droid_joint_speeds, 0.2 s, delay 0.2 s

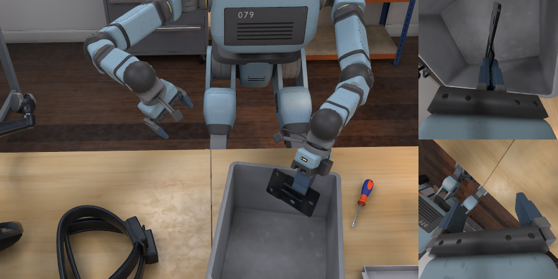R joints 84 38 -66 70 -73 106 -7, 693 -293 323, -24 40 -88, 64 -62 -46, 94. L joints 72 -3 -37 43 43 -85 75, 847 29 217, 28 -28 -92, -67 63 -40, 3. Torso joints 225. Camera 1706 -193 1089, -77 -1 -64, 1 100 -2

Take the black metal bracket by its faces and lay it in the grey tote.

[0.00, 0.00, 0.00, 0.00, 0.00, 0.00, 0.00, 0.00, -0.06, -0.13, -0.07, -0.47, -0.11, 0.25, -0.17, 1.00, 0.000]
